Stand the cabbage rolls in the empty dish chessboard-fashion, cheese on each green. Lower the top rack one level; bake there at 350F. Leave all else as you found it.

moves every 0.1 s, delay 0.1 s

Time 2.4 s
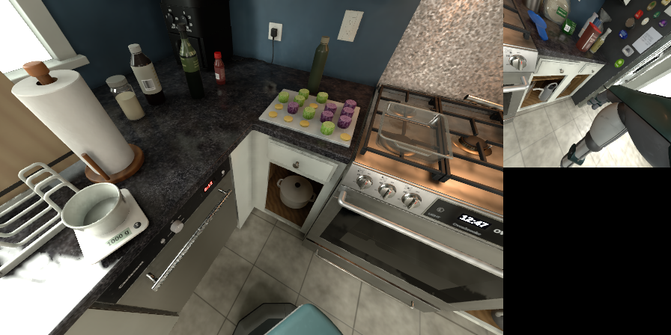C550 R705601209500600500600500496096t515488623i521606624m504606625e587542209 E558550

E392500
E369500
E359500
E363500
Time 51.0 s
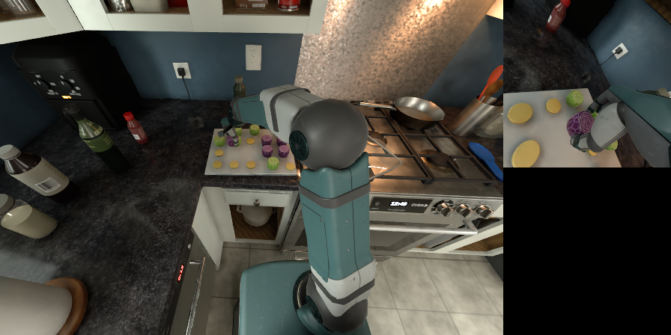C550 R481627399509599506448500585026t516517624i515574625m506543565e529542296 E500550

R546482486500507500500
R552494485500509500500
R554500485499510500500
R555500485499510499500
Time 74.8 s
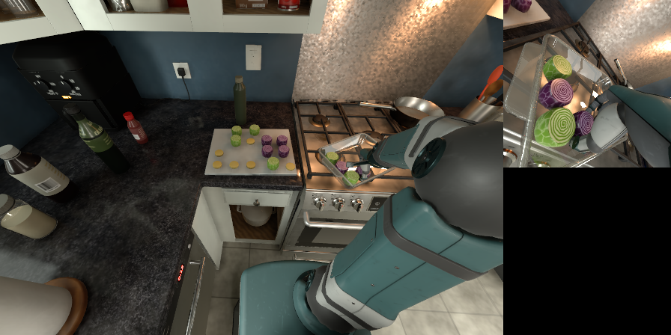C550 R605639360521598494528500596033t516514624i515580625m506544574e552535274 E500550

R499497500
R499483500
R498468502t500495500i500504500
R488463509500497500500t500497500
R476468518500494501500
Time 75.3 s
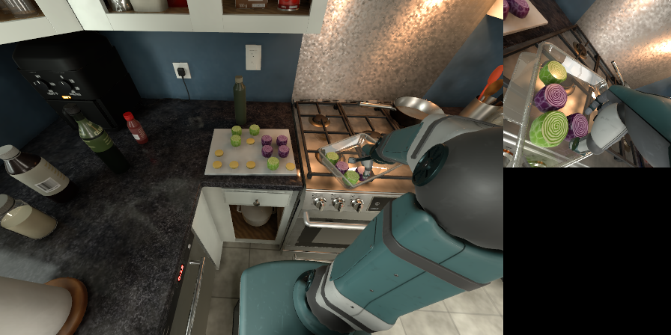C550 R605632360521598494528500596036t515511624i515581625m506544574e550534271 E500550

R466483526500491501500
R459497531500490501500
R456505533500489502500
R455505533500490502500
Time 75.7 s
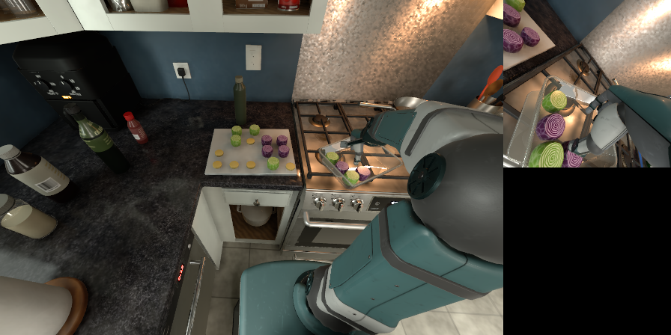C550 R592624370520598497516500599039t515509624i515584625m506544574e548534270 E500550

R454505533501490502500
R454506533501490502500
R454506534501490502500
R454506533500491502500
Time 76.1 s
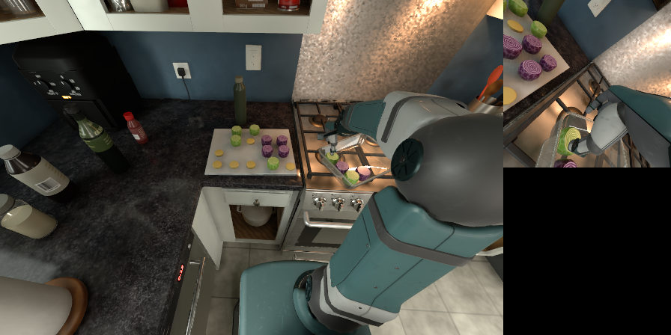C550 R574626384518598500501500600039t515509624i515584625m506544574e548535279 E500550

R454505533500492502500
R454505533501492502500
R454505533501492502500
R454505533500493502500
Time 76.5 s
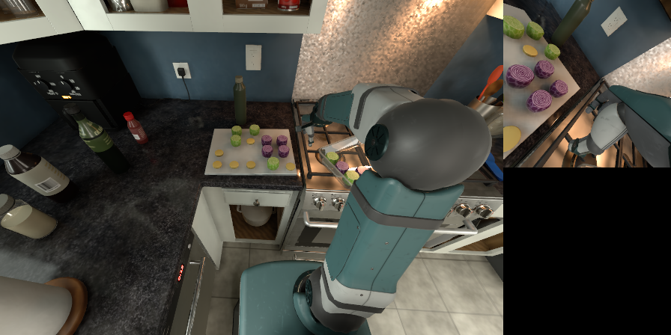C550 R555628398516599501488500599039t515509624i515584625m506544574e546538290 E500550

R454506533500493502500
R455506533501493501500
R455505532501494502500
R455505532500495502500
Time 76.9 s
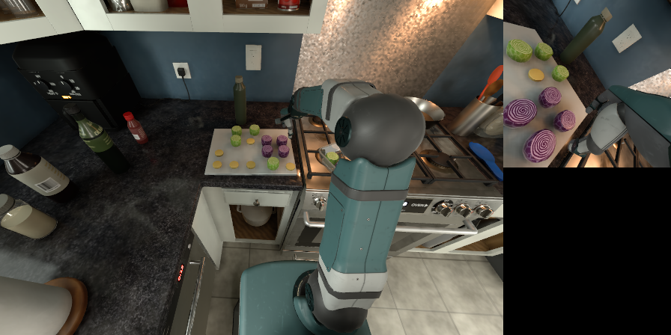C550 R536630412514599503478500597039t515509624i515584625m506544574e542544302 E500550

R455505532500495502500
R455506532500495501500
R456507532500495501500
R459510530501496501500
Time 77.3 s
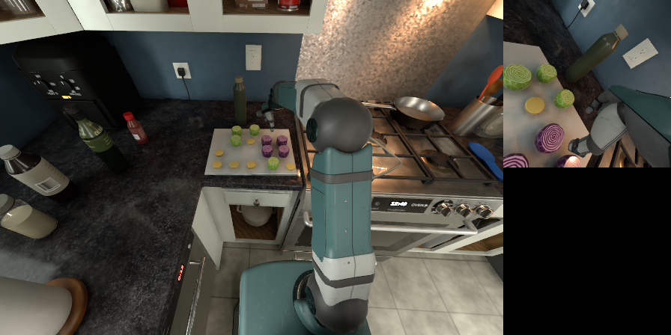C550 R518632426512599503470501595039t515509624i515584625m506544574e536553315 E500550

R469520522501497501500
R481527513
R492519506
R497507501
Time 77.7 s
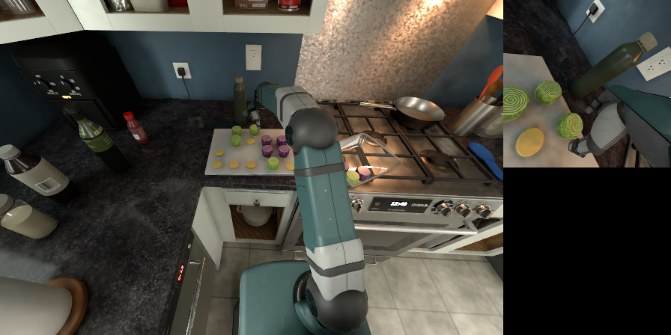C550 R505640436510599503466501594039t515509624i515584625m506544574e530564325 E500550

hold
R500500500500500500500
hold
R500500500
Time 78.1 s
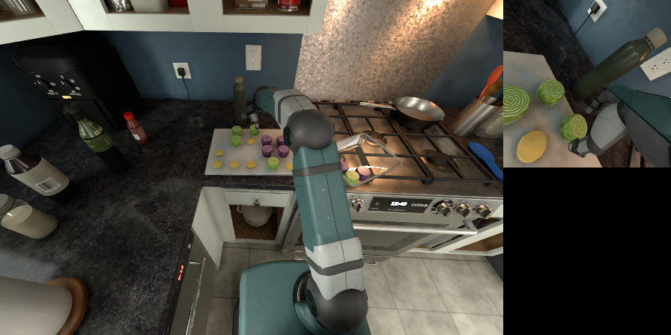C550 R504642437510599503465500594039t515509624i515584625m506544574e530565326 E500550

hold
hold
R500507501
R500513501
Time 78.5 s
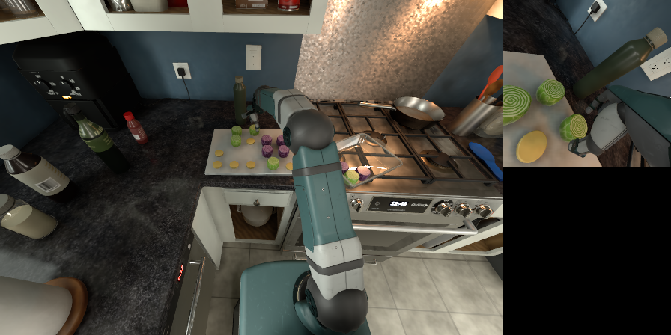C550 R504642436510599503465500594039t515509624i515584625m506544574e530565326 E500550

R500515501
R500513500
R500508500
R500503500
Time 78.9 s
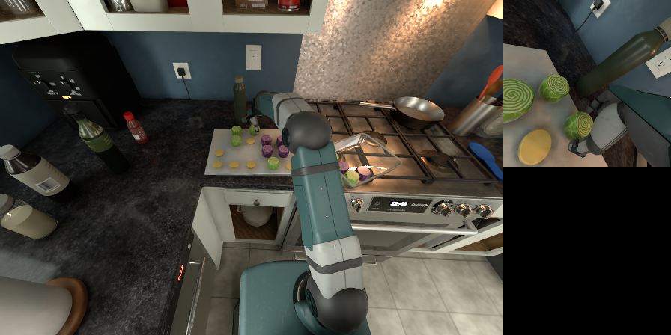C550 R504648437510599503465500594039t515509624i515584625m506544574e529567328 E500550

hold
Rt500506500i500494500
hold
Ri500495500
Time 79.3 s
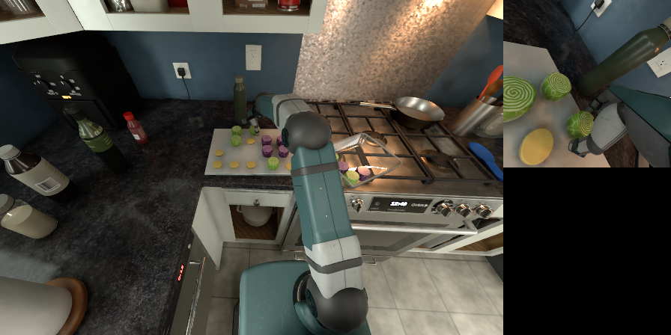C550 R503649437510599503465500594038t515510624i515583625m506544574e529567328 E500550

Rt500504500i500495500
Ri500495500
Rt500499500i500499500
Rt500504500i500497500m500500499
Rt501506499i501495499m500500497
Rt501508499i501493499
Rm500500497
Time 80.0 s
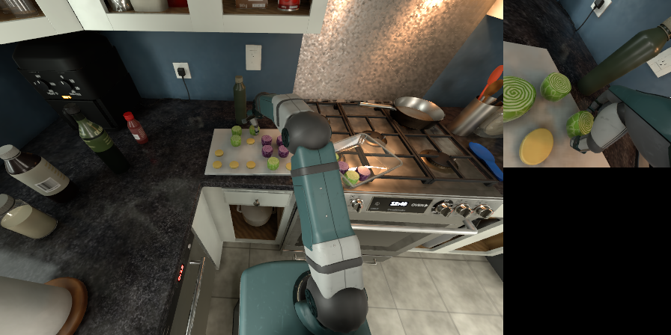C550 R503649437510599503465500594029t515516624i516576625m506544572e529567328 E500550

Rm500500497
Rm500500497
Rt500507499i500493499m500500497
R500496500
R500481500m500500497
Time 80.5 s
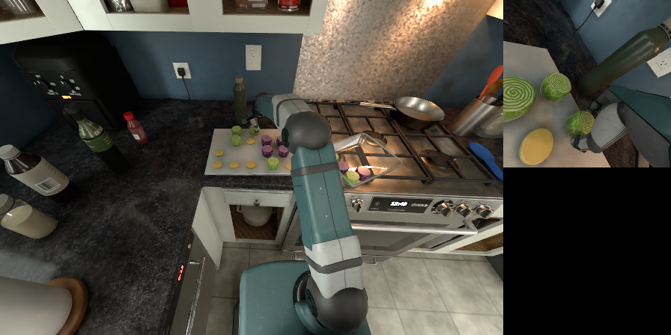C550 R503649437510599503465500594027t515517624i515575625m506544568e529567328 E500550

R501463500
R502451498
R506447496500501500500
R518455488500503500500
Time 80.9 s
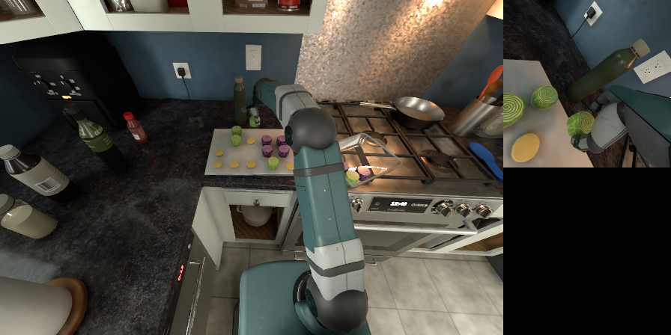C550 R504632436510599504466500594026t515518624i515574625m506544565e530563324 E500550

R532467479500504500500
R542482473500506500500
R546494470500507500500
R547500469499508500500
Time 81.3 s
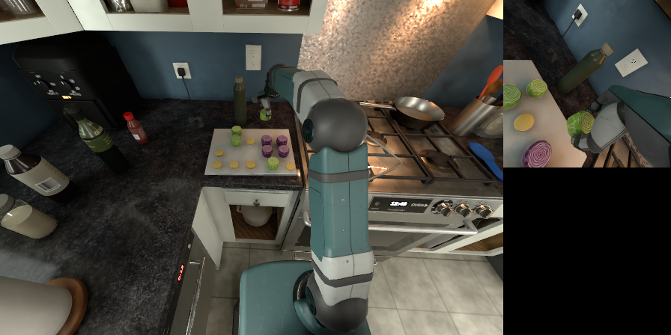C550 R518620427510599503473499596026t515518624i515573625m506544565e536552314 E500550

R548501469499508500500
R549501469499508500500
R550500469499508499500
R549500469500509500500
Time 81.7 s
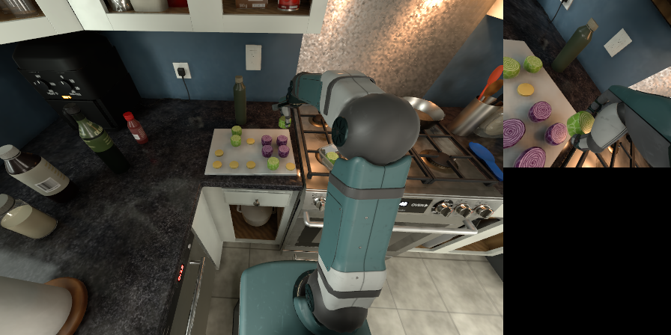C550 R538621413510599502484500599025t515518624i515573625m506544565e542543302 E500550

R549500469500510500500
R550500469499510500500
R550500469499510499500
R550500469499510499500
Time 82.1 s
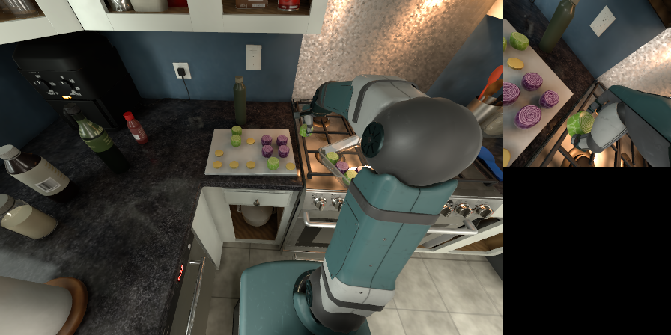C550 R558621400510599500499500600025t515518624i515573625m506544565e547538290 E500550

R550500469499511500500
R550500469500512500500
R550500469500512500500
R551500468499512499500
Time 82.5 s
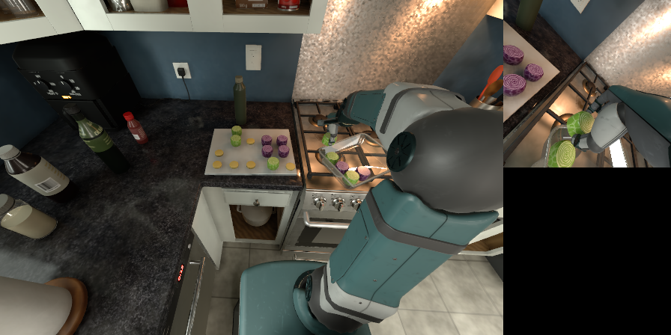C550 R581621385510600499518499598025t515519624i515573625m506544565e549535279 E500550

R550502469499512499500
R542509474500510499500
R531515481500507500500
R518512489499504500500
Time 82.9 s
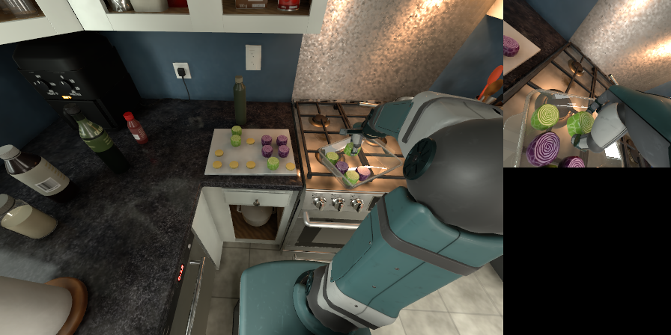C550 R596624375510599497531499595025t515519624i515573625m506544565e550535276 E500550

R508505496
hold
hold
hold
hold
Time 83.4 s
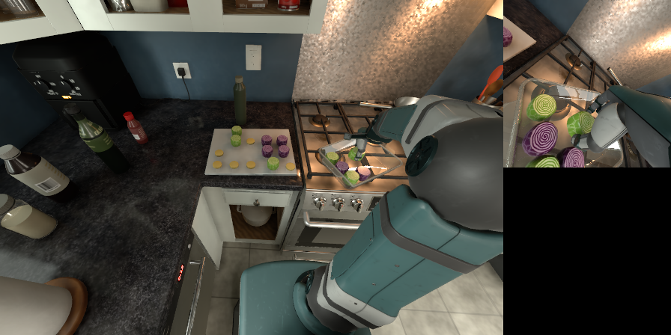C550 R599626373510599496533500594025t515519624i515573625m506544565e552535276 E500550

hold
R500511500
R500523500
R500526500
R500521500
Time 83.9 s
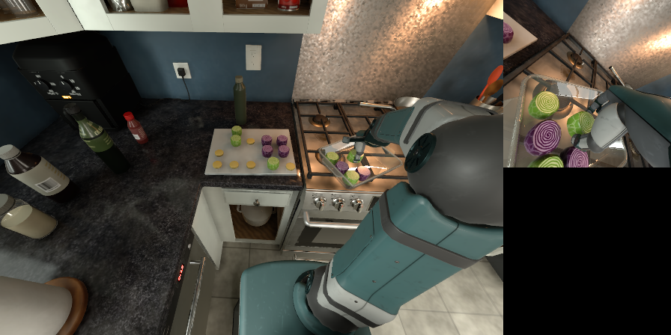C550 R599631373510599496533500594025t515519624i515573625m506544565e553535278 E500550

R500516500
R500513500t499504500m500501499
R500507500t500501500i500499500m500500499
Rt500499500i500501500m500499500
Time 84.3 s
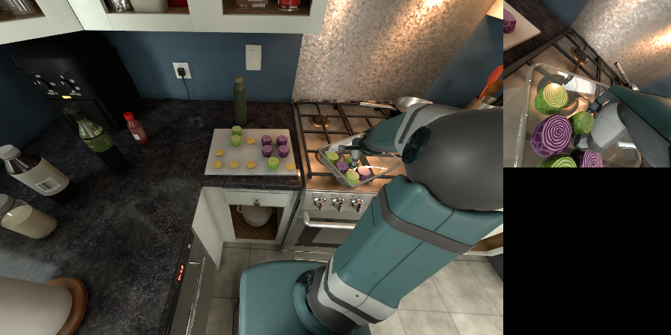C550 R599639373510599496533500594025t515518624i515573625m506544565e555537282 E500550

Rt500497500i500503500m500499501
Rt500496500i500504500
hold
Ri500503500m500500503
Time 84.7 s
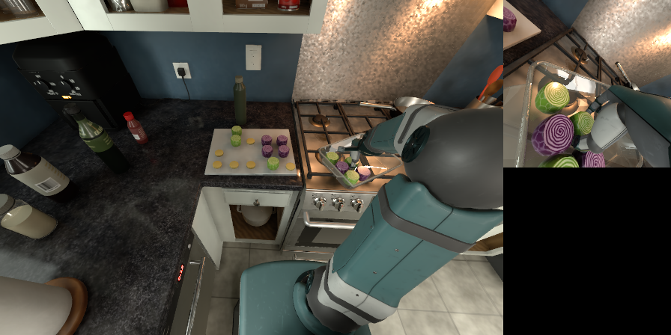C550 R599639373510599496533500594029t515516624i515576625m506543565e555537282 E500550

Ri500503500m500500506
Rm500500506
Rm500500505
hold
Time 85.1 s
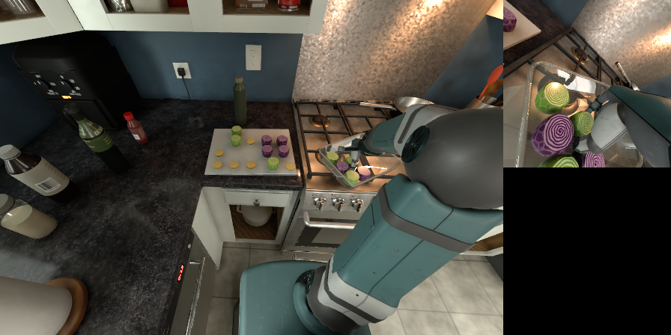C550 R599639373510599496533500594032t515514624i515579625m506543571e555537282 E500550

Rm500500502
hold
R500497500
R500483500
R498468501t500495500i500504500
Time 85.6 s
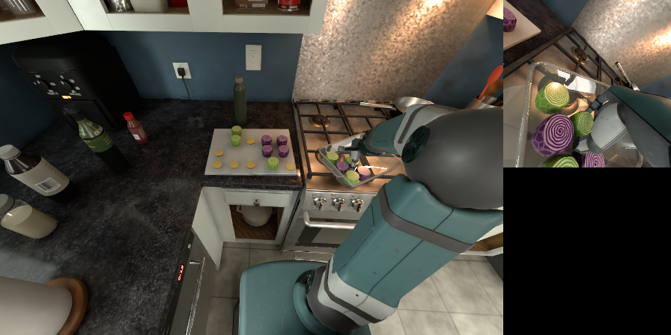C550 R599638373510599496533500594033t515514624i515580625m506543574e554536281 E500550

R486463507500497500500
R472470515500493500500
R462485521500491501500
R455499524500490501500
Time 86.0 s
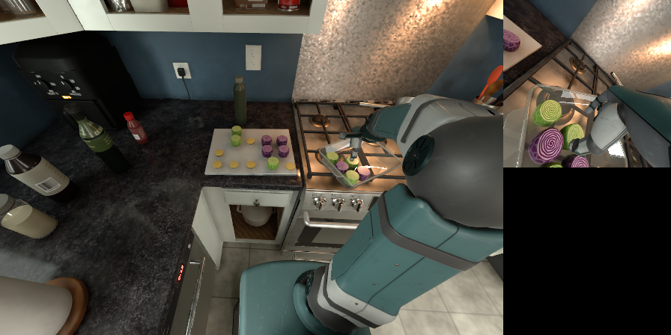C550 R594625376510599497528500596039t515510624i515583625m506543574e551535277 E500550

R452506526501490501500
R451507526501490501500
R450507526500490501500
R450507526500490501500
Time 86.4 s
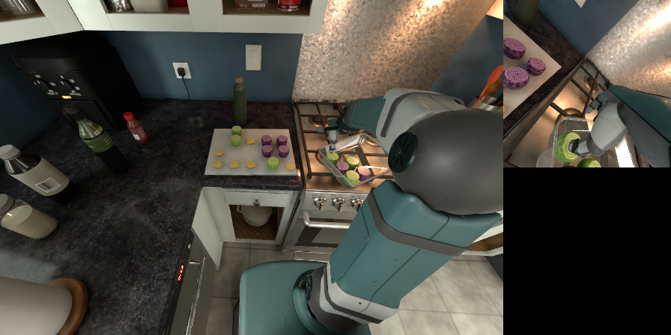C550 R575626387509600499514500599039t515509624i515584625m506543574e549536281 E500550

R450507526500490501500
R449507526500491501500
R449507526501491502500
R450507526501491501500
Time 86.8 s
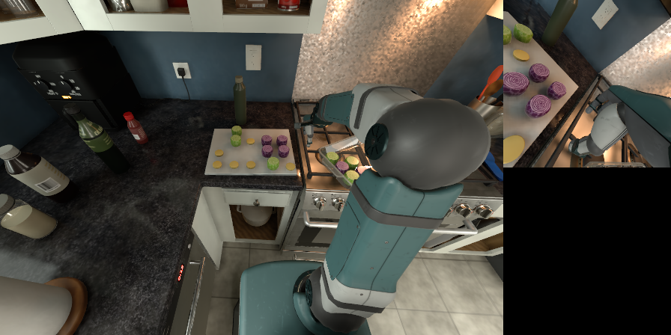C550 R552629399508600499497501600039t515509624i515584625m506543574e546539292 E500550

R450507525500492501500
R450507525500492501500
R450508525501493501500
R454511524501494501500
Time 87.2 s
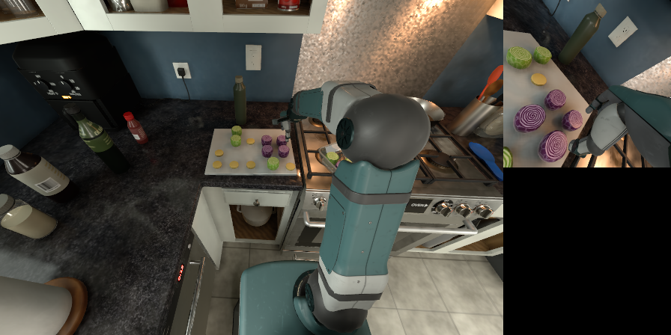C550 R531632410507600500485501599039t515509624i515584625m506543574e540544303 E500550

R465521517500495501500
R478529510
R490521504501499501500
R497507501
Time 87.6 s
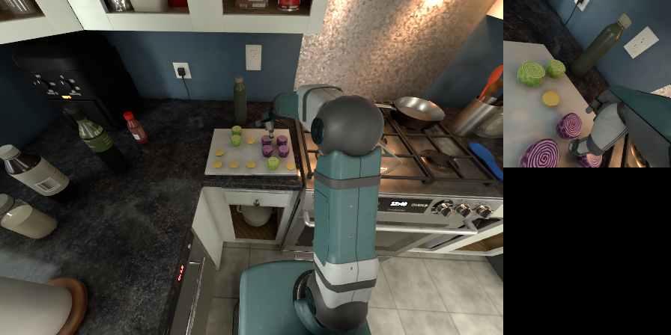C550 R519640416506600500479501598039t515509624i515584625m506543574e537549310 E500550

hold
hold
hold
R499506501t501502500i500499500
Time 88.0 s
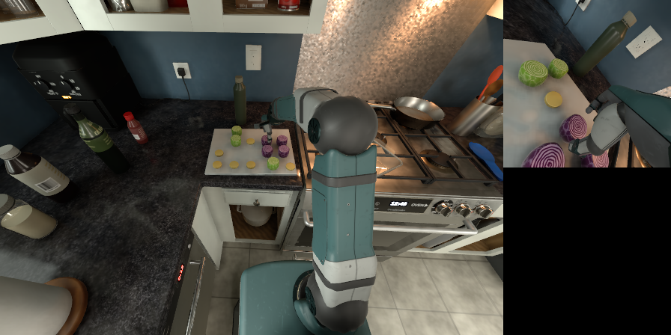C550 R518642417505600501479500598039t515509624i515584625m506543574e537549311 E500550

R498513503
R499516503
R500513501
R500508499
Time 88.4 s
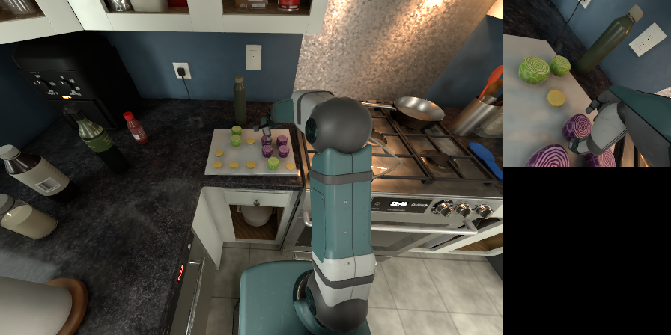C550 R517646417505600501479500598037t516511624i515583625m506543574e536551313 E500550

hold
hold
Rt500505500i500494500
hold
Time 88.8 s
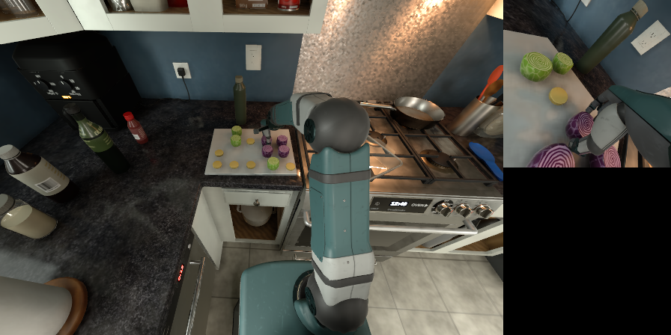C550 R517648417505600501479500598036t516512624i515581625m506543574e536552314 E500550

Ri500495500
Rt500504500i500495500
Rt500499500i500500501
Rt500503500i500497500m500500499
Rt500506500i501494500m500500497
Ri501494499
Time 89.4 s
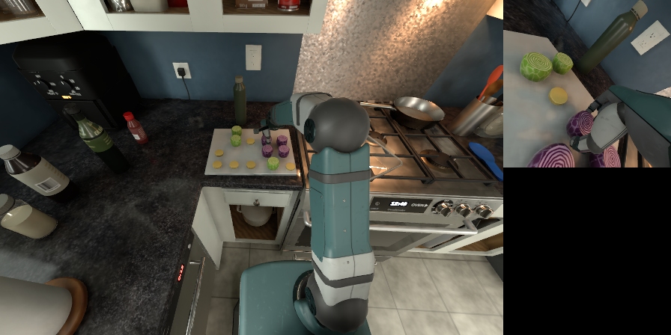C550 R517648417505600501479500598030t515515624i515577626m506543574e536552314 E500550

Rt500507499i501493499m500500497
Rt500507499i500493499m500500497
Rm500500497
R500497500m500500497
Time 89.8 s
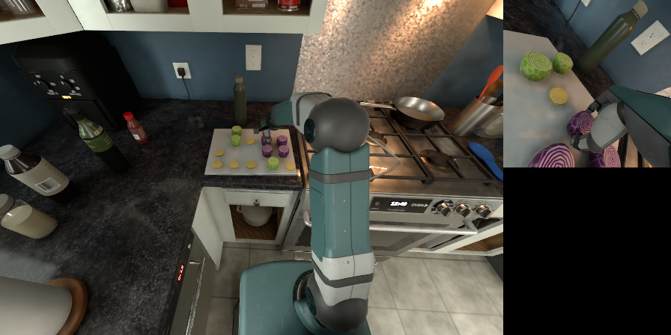C550 R517648417505600501479500598027t515517624i515575625m506543569e536552314 E500550

R500483500
R500467500m500500497
R501455499
R504450499
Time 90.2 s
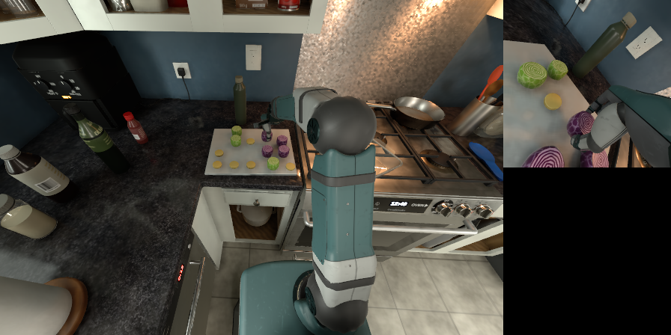C550 R517636417505600501479500598026t515517624i515574625m506543565e537548309 E500550

R515454494500503500500t501507499i501493499m500501499
R528463488499506500500
R540479483499508501500
R547492482500510501500
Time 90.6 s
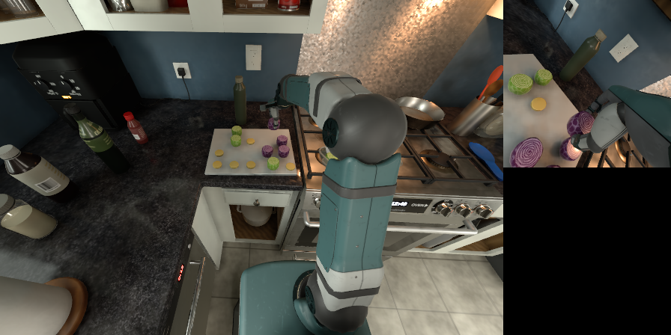C550 R528621413504600500486500599026t516518624i515574625m506544564e541543300 E500550

R550499481500510501500
R550500480500510500500
R551500480500511501500
R551500480499512501500
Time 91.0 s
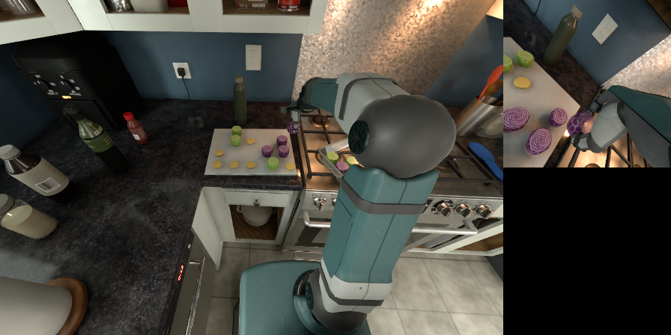C550 R549621404503600501502499600025t516518624i515573625m506544564e546539292 E500550

R552501479499512501500
R552501479500512500500
R551501479500512500500
R551500480500512500500
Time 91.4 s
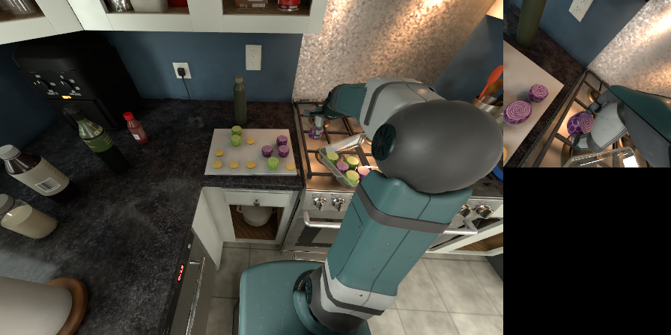C550 R567621397501600500518500598025t516518624i515573625m506544564e548537287 E500550

R552500480500512500500
R551502480500512501500
R541509483500510501500
R530516487500507500500
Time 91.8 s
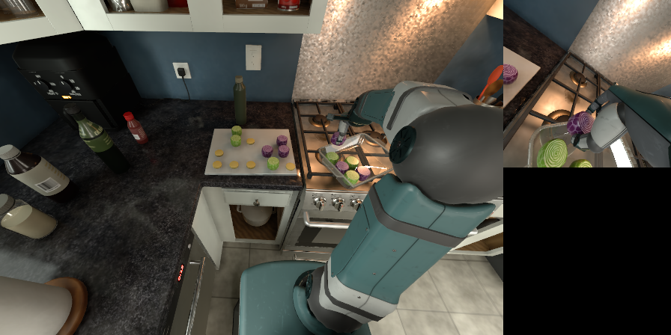C550 R587622389500600500535500594025t516519624i515573625m506544564e552537283 E500550

R517513493
R507505497
R503500499500500500500
hold
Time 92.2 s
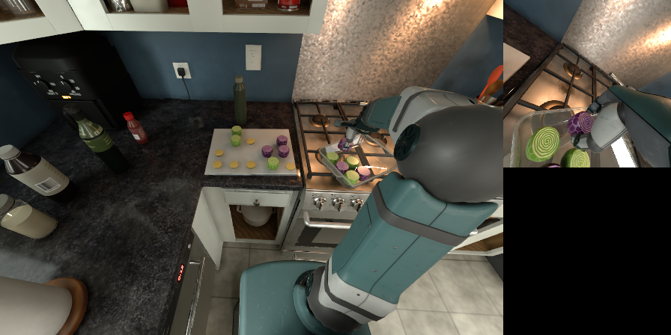C550 R593626386500600500539500592025t516519624i515573625m506544564e554537284 E500550

hold
R500500500500500500500
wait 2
R500511500
R500523500
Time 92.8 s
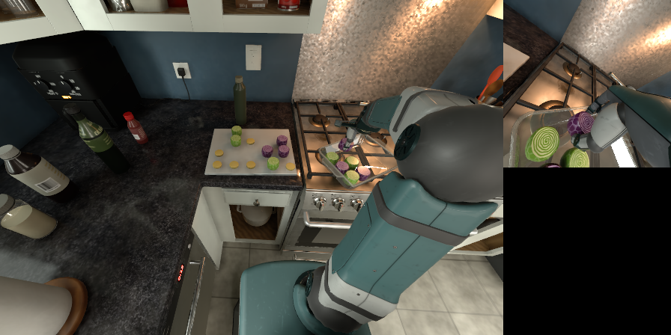C550 R593626386500600500539500592025t516519624i515573625m506544564e554537284 E500550

R500526500
R500521500
R500516500
R500513500t500505500i500496500
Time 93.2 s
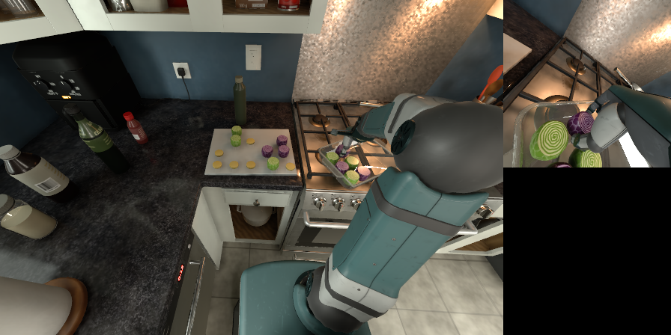C550 R593636386500600500539500592024t516519624i515572625m506544564e555538288 E500550

R500507500t500502500i500499500
Rt500499500i500501500
Rt500496500i500503500
Rt500495500i500504500
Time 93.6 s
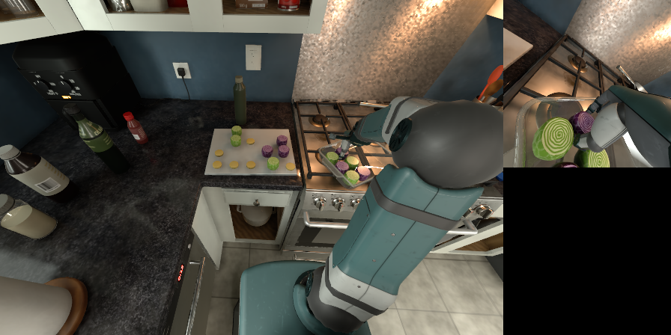C550 R593639386500600500539500592025t516518624i515574625m506544564e556539290 E500550

hold
Rt500498500i500504500m500499503
Rm500500506
Rm500500506
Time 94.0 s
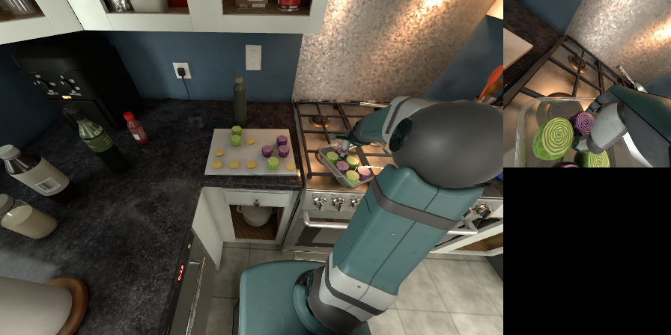C550 R593639386500600500539500592032t516514624i515578625m506544565e556539290 E500550

Ri500501500m500500506
Rm500500504
Rm500500503
hold
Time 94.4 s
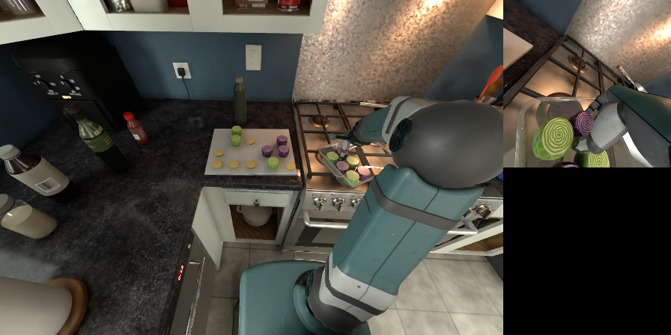C550 R593639386500600500539500592033t515514624i515580625m506544573e556539290 E500550

hold
R500483500
R497466501500499500500t500496500i500504500
R484462504500496499500
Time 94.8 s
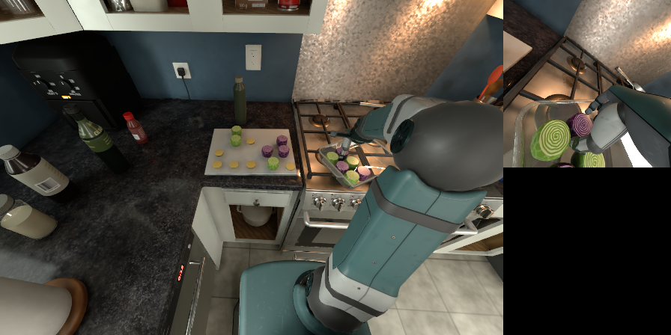C550 R593634386500600500539500592033t515514624i515580625m506544574e555539288 E500550

R470469508499492499500
R458484512499488499500
R450498514500486498500i500501500
R446505514500486498500
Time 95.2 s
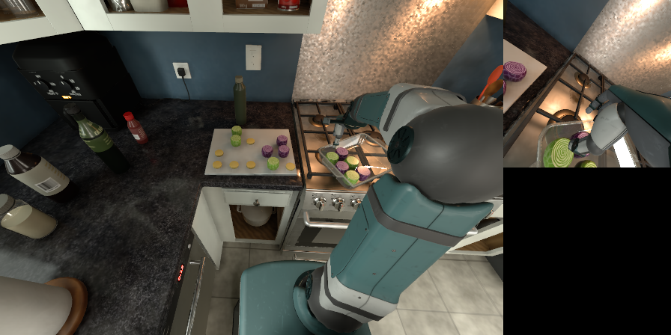C550 R580624390502600500526500596038t515510624i515584625m506544574e551536284 E500550

R445506515500486498500
R445506515500485498500
R445505515500486498500
R444505515500486499500
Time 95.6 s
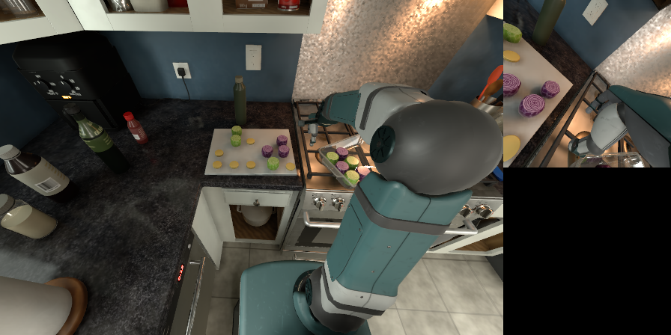C550 R555627397506600500502500600039t516510624i515584625m506544574e546537287 E500550

R444505514500486499500
R444506514500486498500
R445506514501486498500
R445505514501487499500
